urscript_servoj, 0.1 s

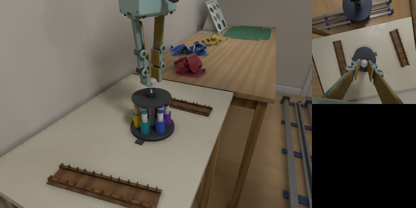R joints 3 36 108 -1 36 -162, 759 -45 185, 0 -1 -100, 35 94 -1, 29. Torso joints 147. Camera 497 432 407, 40 -77 -50, -89 -45 -2
servoj([0.0578, 0.6234, 1.8860, -0.0163, 0.6304, -2.8329])
rq_move(212)
set_torso([0.147])

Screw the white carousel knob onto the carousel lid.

servoj([0.0616, 0.6260, 1.8816, -0.0054, 0.6359, -2.8436])
rq_move(230)
